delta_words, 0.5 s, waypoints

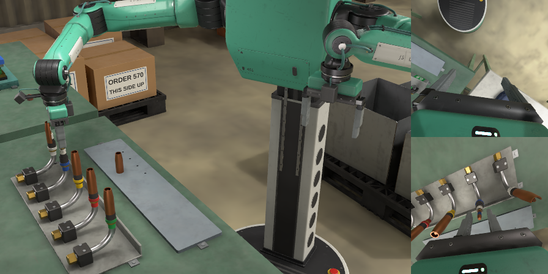R -423 715 1326, 0 100 -1, -37 1 93, 35. L 286 553 1086, 0 100 0, 85 0 -52, 110. Base. Camera 884, 0 47 88, 100 1 0

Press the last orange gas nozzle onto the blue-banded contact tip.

R right 45 up 5 away 32 ccw 18 L right 0 B500500500
